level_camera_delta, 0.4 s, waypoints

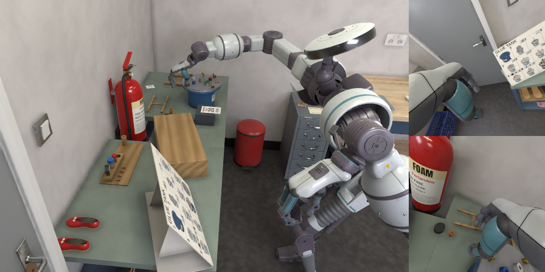R -125 829 1759, 0 100 0, -93 0 37, 53, tips 21 21 154, 34 95 155, 9 95 155. L 262 623 580, 0 100 0, 95 0 33, 40, tips 21 -27 153, 30 -88 155, 6 -88 154. Base. Camera 1006, 2 56 83, 100 -3 0

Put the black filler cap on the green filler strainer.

R448557432500482500501t500500500i500500500m500500500 L500500500500500500501t500500500i500500500 B500500500
